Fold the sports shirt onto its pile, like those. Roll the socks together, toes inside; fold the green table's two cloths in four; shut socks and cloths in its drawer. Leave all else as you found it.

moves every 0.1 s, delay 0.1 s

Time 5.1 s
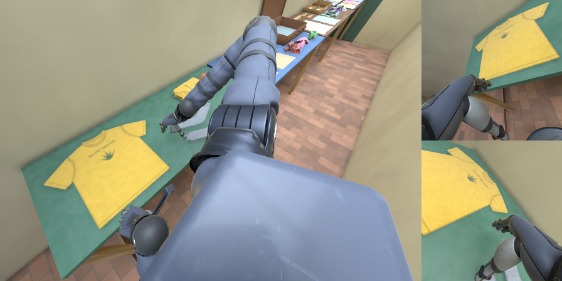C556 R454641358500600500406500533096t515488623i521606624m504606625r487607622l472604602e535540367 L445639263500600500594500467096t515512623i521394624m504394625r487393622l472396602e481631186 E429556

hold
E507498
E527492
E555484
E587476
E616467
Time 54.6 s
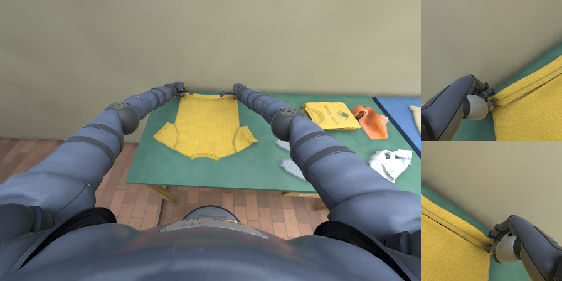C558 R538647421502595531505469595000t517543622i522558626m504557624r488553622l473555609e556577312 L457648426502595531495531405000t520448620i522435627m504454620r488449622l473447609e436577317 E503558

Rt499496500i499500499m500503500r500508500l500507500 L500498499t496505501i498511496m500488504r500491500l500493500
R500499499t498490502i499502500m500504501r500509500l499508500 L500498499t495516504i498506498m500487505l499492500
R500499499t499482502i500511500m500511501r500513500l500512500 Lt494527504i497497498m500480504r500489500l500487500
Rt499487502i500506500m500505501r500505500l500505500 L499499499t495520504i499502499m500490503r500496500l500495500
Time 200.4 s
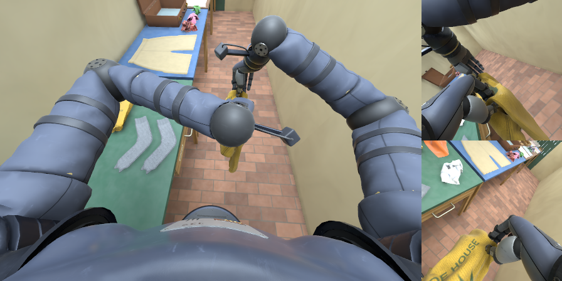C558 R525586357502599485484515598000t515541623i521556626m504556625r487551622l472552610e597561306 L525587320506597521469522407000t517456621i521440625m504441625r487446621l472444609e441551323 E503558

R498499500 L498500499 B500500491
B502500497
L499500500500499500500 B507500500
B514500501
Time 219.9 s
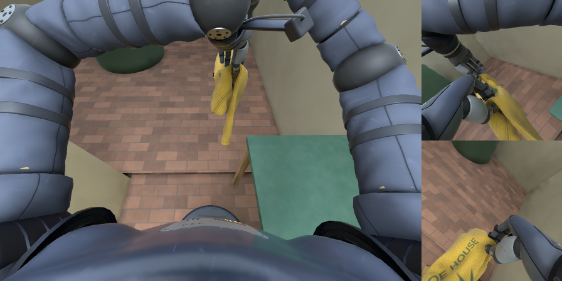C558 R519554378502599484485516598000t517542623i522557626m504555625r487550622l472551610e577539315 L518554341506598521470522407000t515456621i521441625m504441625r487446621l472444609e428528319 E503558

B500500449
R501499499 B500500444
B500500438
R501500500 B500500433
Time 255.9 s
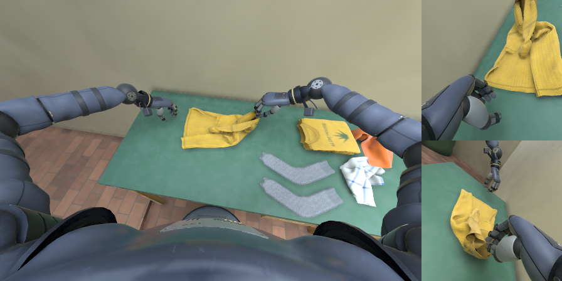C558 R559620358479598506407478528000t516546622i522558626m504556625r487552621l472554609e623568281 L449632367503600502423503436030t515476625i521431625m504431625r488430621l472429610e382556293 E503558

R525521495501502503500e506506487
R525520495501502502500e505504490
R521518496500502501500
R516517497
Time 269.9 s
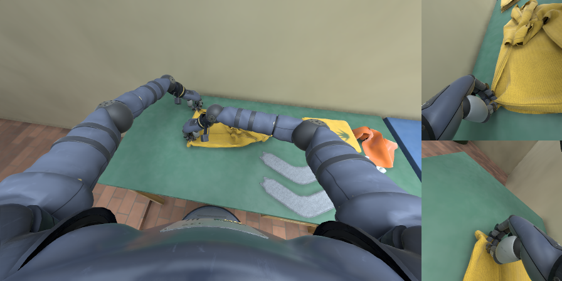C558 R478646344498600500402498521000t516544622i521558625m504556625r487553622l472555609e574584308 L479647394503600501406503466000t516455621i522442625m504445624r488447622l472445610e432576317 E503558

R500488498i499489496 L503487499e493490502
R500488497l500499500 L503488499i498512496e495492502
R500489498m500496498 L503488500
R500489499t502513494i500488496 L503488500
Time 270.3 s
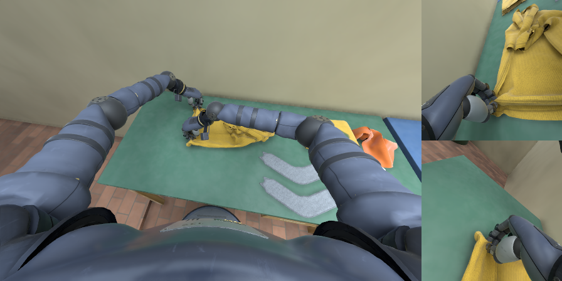C558 R478641343498600500402498521000t516544622i520558625m504555624r487552622l472555609e575581309 L481642394503600501406503466000t516454621i522442625m504445624r488447622l472445610e428572318 E503558

R500489499 L503489499r500501500
R500489498 L503488499l500501500
R501488497r500499500 L503487499500500499500m501503500
R505484496 L506483498500500498500
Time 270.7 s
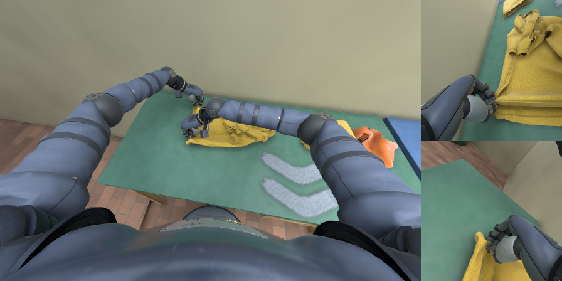C558 R478637342498600500402498521000t516544622i521558625m504555624r487552622l472554609e576579309 L482637394503600501406503466000t515455621i520442625m504445623r488448622l472445610e427570318 E503558

R509479494500500501500 L511479497501500497500t502487495
R510477493500500502500 L513476496501500497500i500512496
R511476493 L513476496501500497500m500503498
R511476493500500501500 L513477496501500497500i499513495m500504498r500501500l500501500e494487501
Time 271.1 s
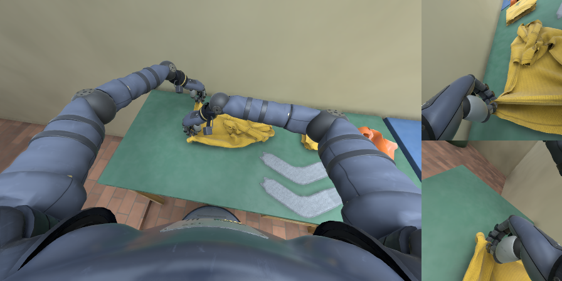C558 R481629340496600501402496521000t516544622i521558625m504555624r487551622l472554609e581575309 L486629393506600502406507466000t516455622i521442626m504445625r488448622l472446610e423566318 E503558

R511477493500500502500 L513477496501500497500t501486494
R511477493 L512477496501500497500
R511477493500500501500 L513476496501500497500
R511477492500500501500 L513476496501500497500
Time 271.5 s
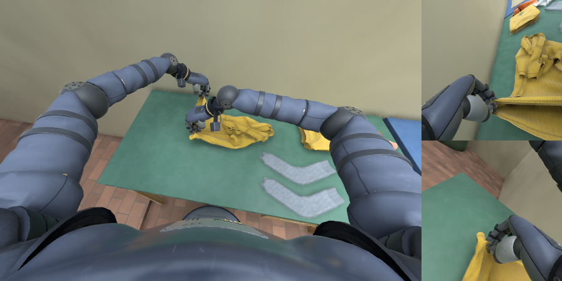C558 R486619337494600501402494521000t516544622i521558625m504555624r487551622l472554609e588571308 L491619391511599504407511466000t515454622i520442626m504445624r488449622l472447610e421561318 E503558

R511477492500500502500e515487497 L513476497501500497500
R511476493 L513477497501500497500
R510479493500499501500 L512478496501500497500
R506486496 L507486498
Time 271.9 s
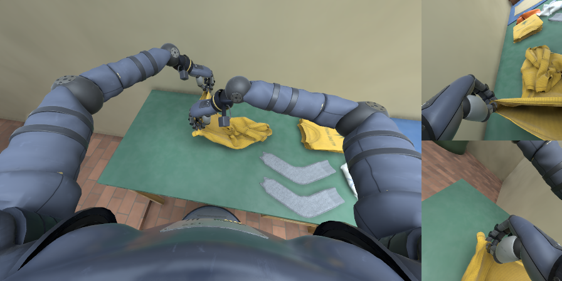C558 R490608334492600502403492521000t516545622i521558625m504555624r487551622l472554609e594566307 L497609390515599505407516466000t515454622i520442626m504445624r488449622l472447610e420557319 E503558

hold
L500500500
hold
L500500500
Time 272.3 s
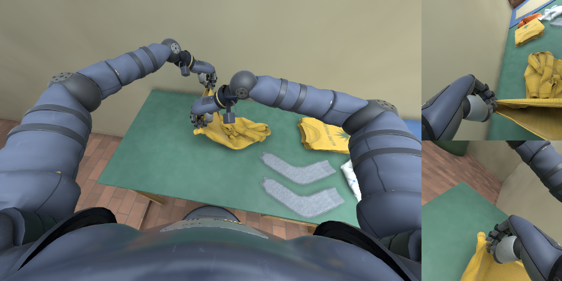C558 R492605333491600502403491520000t516545622i521558625m504555624r487551622l472554609e596564306 L499605389516599506407517466000t515454622i520442626m504445624r488449622l472447610e420556319 E503558

hold
hold
hold
R504492498 L504492497500500499500
R509483497 L508483495501500497500e497491500
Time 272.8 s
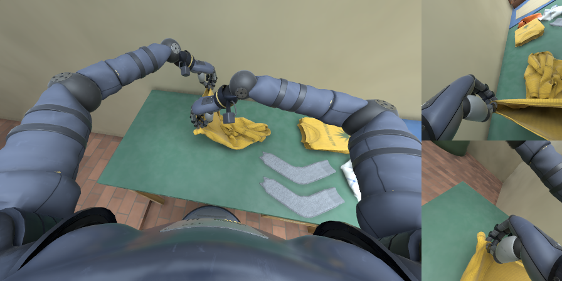C558 R492605333492600502402491520000t516545622i521558625m504555624r487551622l472554609e596565306 L499605389516599506407517466000t515454622i520442626m504445624r488449622l472447610e420556319 E503558

R512478496 L511478493502500497500e496487500
R512479495 L511479492501500497500i500514495
R512480496 L510480493501500497500
R511479497 L510479495501500497500
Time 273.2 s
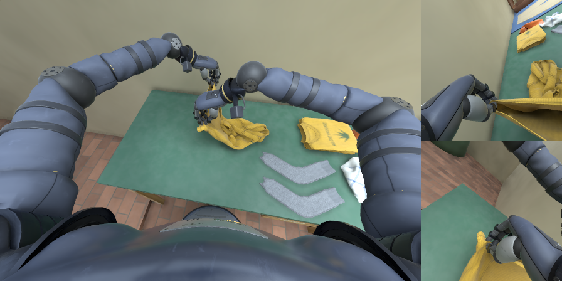C558 R496597332491600502403491520000t516545622i521558625m504555624r487551622l472554609e600561305 L503597387520598507408521467000t515454622i520442626m504445624r488449622l472447610e418552319 E503558

R511480496 L510479494501500497500
R512479496 L511478493501500497500m500504498
R515476495500500501500 L514476493501500497500
R518473495 L517474494501501496500
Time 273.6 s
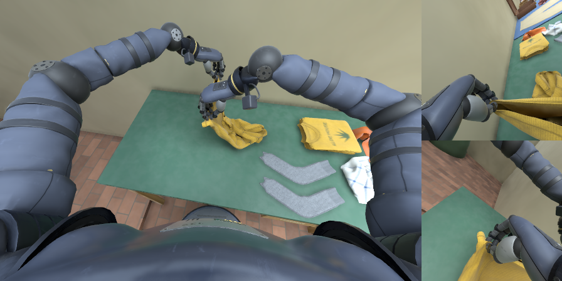C558 R501588331491600502403491521000t516545622i521558625m504555624r487551622l472554609e604557303 L508588384524597509409526467000t516454622i521442626m504445624r488449622l472447610e418549318 E503558

R519472495500500502500 L519472494501501496500e507485502
R520472495e516486488 L519472494501500496500e507486502
R520471494500500501500 L519471494502499496500e507487502
R519471494500500501500 L519471494502500496500e507487501
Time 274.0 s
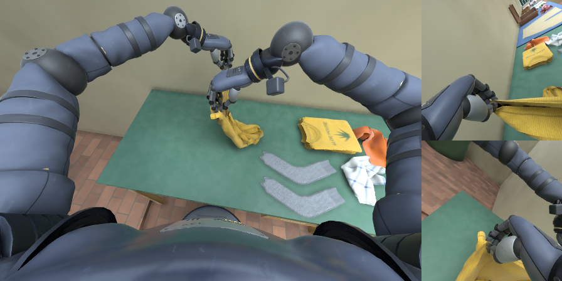C558 R509577328489599502403489521000t516545622i521558625m504555624r487551622l472554609e610552298 L516577382530595510411531468000t516454622i521442626m504445624r488449622l472447610e420543319 E503558

R519472494500500502500 L519472494501500496500
R520471495 L519471495501500495500
R520472495500500501500 L518472495502500495500
R519472495500500501500 L518472494502500496500
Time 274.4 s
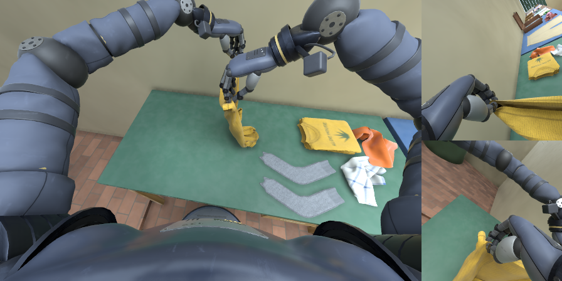C558 R518564326487599503403486521000t516545622i521558625m504555624r487551622l472554609e616548293 L524565380535593512413537468000t516454622i521442626m504445624r488449622l472447610e423539320 E503558

R519472495500500502500 L518472494502500496500
R520472495500500502500 L519472494502500496500
R520472495 L519471494501500496500e513486501
R519472495500500501500 L518472495501500496500e512485500
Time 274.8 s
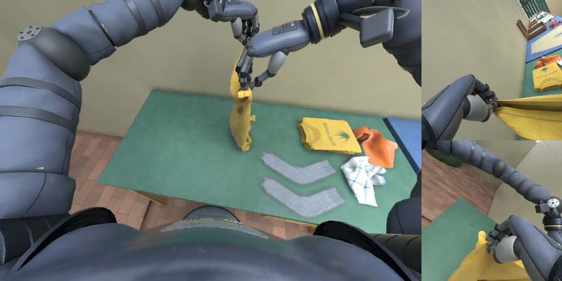C558 R526552324484599503404484521000t516545622i521558625m504555624r487551622l472554609e621544288 L532553378541590515415543470000t516454622i521442626m504445624r488449622l472447610e428534320 E503558

R515472495 L515473495501500497500
R512474495 L512474495501500498500
R510474495 L510474495
R511474496500500500500e501487496 L510474496500500499500
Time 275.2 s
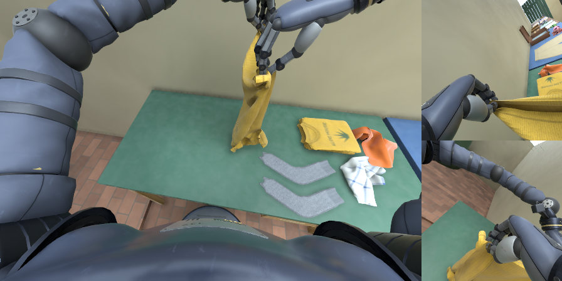C558 R533541322483598503404483521000t516545622i521558625m504555624r487551622l472554609e622541286 L539541375545588516417547470000t516454622i521442626m504445624r488449622l472447610e432529320 E503558

R511474495 L511474495500500498500
R511475495 L511474495
R511474495 L511474495501500499500e513484497
R511474496 L511474496e513483495
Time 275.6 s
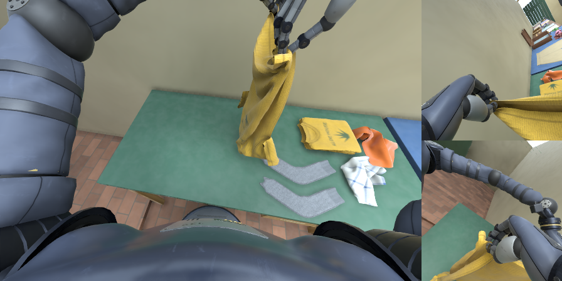C558 R538530320483598504404482521000t516545622i521558625m504555624r487551622l472554609e623535284 L544530374546587516418549470000t516454622i521442626m504445624r488449622l472447610e438523319 E503558

R510474496 L510474496501500499500
R509476496 L510476495
R506485497 L506485497
L502495499
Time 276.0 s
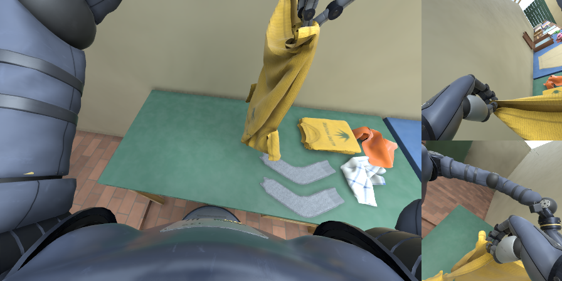C558 R542519318483598504404482521000t516545622i521558625m504555624r487551622l472554609e622531284 L548519372547587517419550471000t516454622i521442626m504445624r488449622l472447610e443517318 E503558

hold
hold
hold
hold
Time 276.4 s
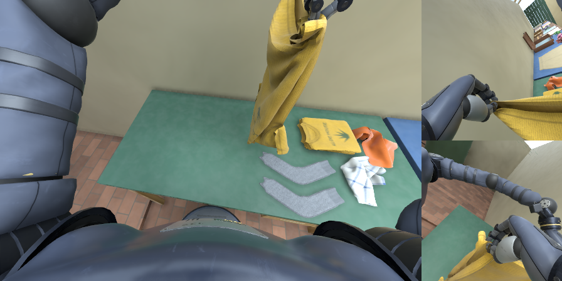C558 R543518318483598503404483521000t516545622i521558625m504555624r487551622l472554609e622530284 L549518372547587517419550471000t516454622i521442626m504445624r488449622l472447610e444517317 E503558

hold
hold
hold
hold
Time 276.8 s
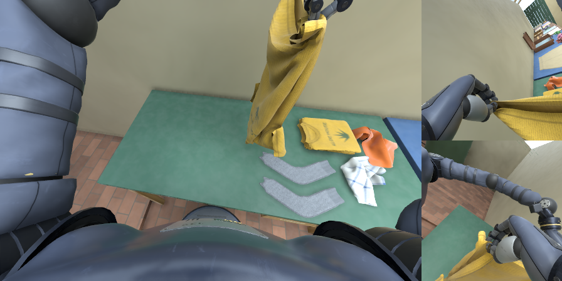C558 R543518318483598503404483521000t516545622i521558625m504555624r487551622l472554609e622530284 L549518372547587517419550471000t516454622i521442626m504445624r488449622l472447610e444517317 E503558

hold
hold
hold
hold
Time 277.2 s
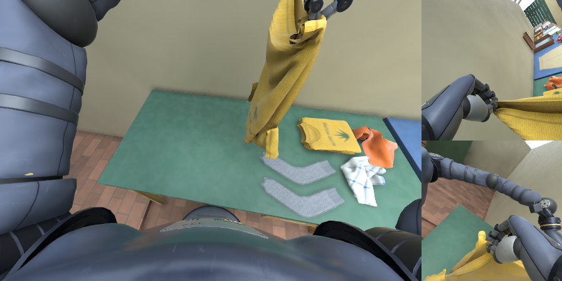C558 R543518318483598503404483521000t516545622i521558625m504555624r487551622l472554609e622530284 L549518372547587517419550471000t516454622i521442626m504445624r488449622l472447610e444517317 E503558

hold
hold
hold
hold
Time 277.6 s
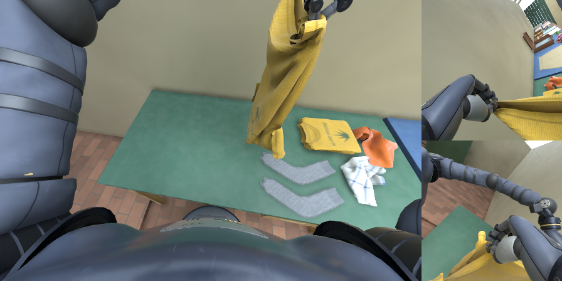C558 R543518318483598503404483521000t516545622i521558625m504555624r487551622l472554609e622530284 L549518372547587517419550471000t516454622i521442626m504445624r488449622l472447610e444517317 E503558

hold
hold
hold
hold
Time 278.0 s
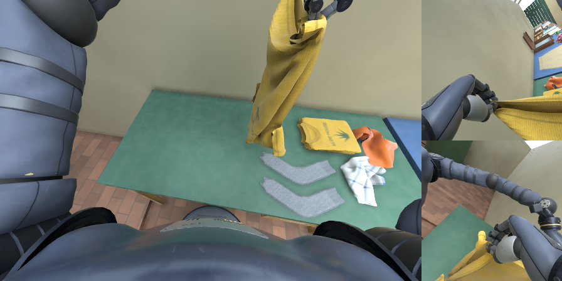C558 R543518318483598503404483521000t516545622i521558625m504555624r487551622l472554609e622530284 L549518372547587517419550471000t516454622i521442626m504445624r488449622l472447610e444517317 E503558

hold
hold
hold
hold
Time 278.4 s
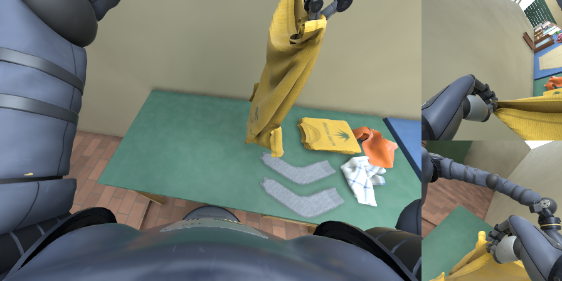C558 R543518318483598503404483521000t516545622i521558625m504555624r487551622l472554609e622530284 L549518372547587517419550471000t516454622i521442626m504445624r488449622l472447610e444517317 E503558

hold
hold
hold
hold
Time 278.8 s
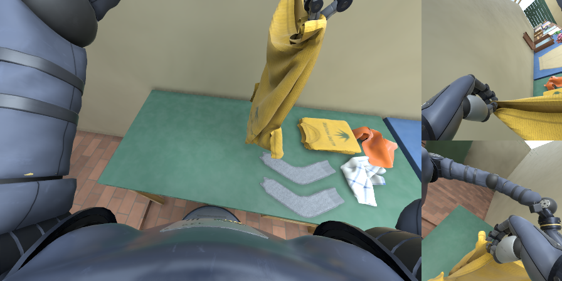C558 R543518318483598503404483521000t516545622i521558625m504555624r487551622l472554609e622530284 L549518372547587517419550471000t516454622i521442626m504445624r488449622l472447610e444517317 E503558

hold
hold
R498504502 L497504502
R495509505 L495509505
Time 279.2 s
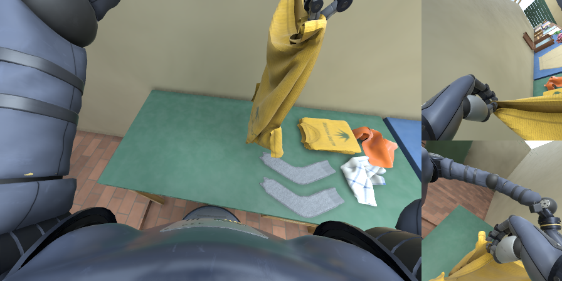C558 R543518318483598503404483521000t516545622i521558625m504555624r487551622l472554609e622530284 L549518372547587517419550471000t516454622i521442626m504445624r488449622l472447610e444517317 E503558

R493512506 L493512507
R493512506 L493512506
R494512506 L494512506
R494511505 L494511505
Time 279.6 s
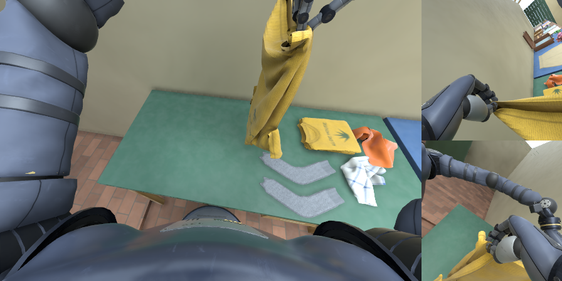C558 R540522320483599503404483521000t516545622i521558625m504555624r487551622l472554609e621532285 L547523374547587517419550471000t516454622i521442626m504445624r488449622l472447610e442520318 E503558

R494511505 L494511505
R494511506 L494511505
R493512506 L494511506
R493512505 L493512506
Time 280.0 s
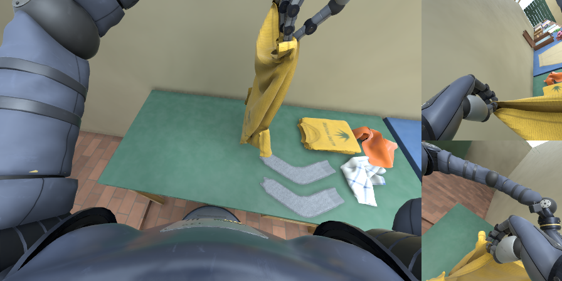C558 R538527323483598503404483521000t516545622i521558625m504555624r487551622l472554609e621535287 L544527376547587517418550471000t516454622i521442626m504445624r488449622l472447610e440523320 E503558

R489512505e498502503 L488513505e489506501
R484513504 L484513505
R481513504 L481513504
R481514504 L480514504
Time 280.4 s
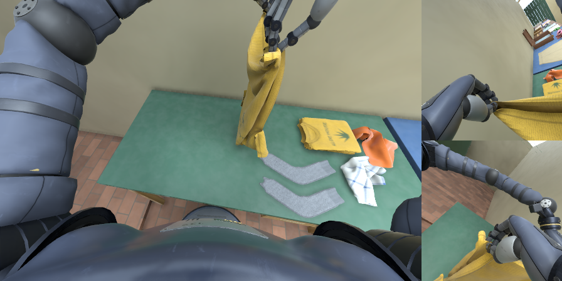C558 R533533325483598503404483521000t516545622i521558625m504555624r487551622l472554609e619536288 L539533379547587517419550471000t516454622i521442626m504445624r488449622l472447610e435527320 E503558

R481514504 L481514504
R482514504 L483514505
R482513504 L483513504
R482513504 L482514504
